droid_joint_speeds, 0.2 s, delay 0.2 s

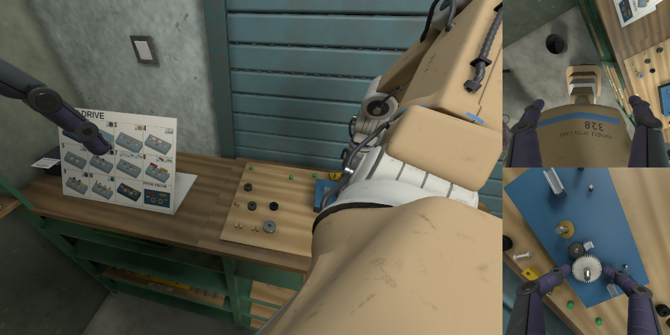R joints 8 128 -73 113 -22 17 16, 95 -623 64, 0 0 -100, 20 98 0, 47, tips 0 -32 146, 0 32 146. L joints 166 -18 -131 64 -2 93 -40, 280 -46 437, 0 0 -100, 0 -100 0, 126, tips 0 75 146, 0 -74 147. Torso joints 514. Base. Head -54 40. Camera 67 -73 543, 44 -62 -65, -81 -58 0

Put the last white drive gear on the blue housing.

[0.04, 0.24, 0.04, 0.08, -0.04, 0.17, 0.01, 0.62, 0.000, 0.000, 0.000, 0.000, 0.000, 0.000, 0.00, 0.00, 0.00, 0.01, 0.00, 0.00, 0.00, 0.00, 0.000, 0.000, 0.000, 0.000, 0.000, 0.000, 0.000, 0.000, 0.000, 0.00, 0.00, 0.00]
